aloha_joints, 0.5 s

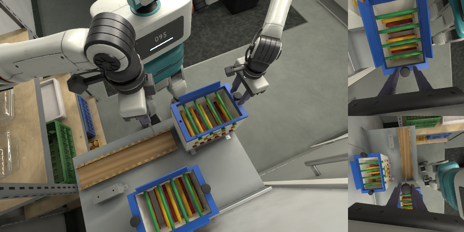R joints 147 38 -111 94 -46 104 -12, 379 -197 464, 0 -1 -100, -90 43 0, 30. L joints 133 31 -127 103 -56 73 131, 441 160 271, 0 0 -100, -97 23 0, 51. Torso joints 382. Base. Camera 589 -220 912, -33 18 -93, 56 82 -4
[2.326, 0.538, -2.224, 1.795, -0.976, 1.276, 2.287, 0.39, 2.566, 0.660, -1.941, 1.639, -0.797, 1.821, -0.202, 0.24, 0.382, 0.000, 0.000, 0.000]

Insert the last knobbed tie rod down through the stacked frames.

[2.338, 0.528, -2.242, 1.793, -0.962, 1.265, 2.550, 0.39, 2.584, 0.354, -1.923, 1.433, -0.657, 1.783, 0.113, 0.00, 0.383, 0.000, 0.000, 0.000]
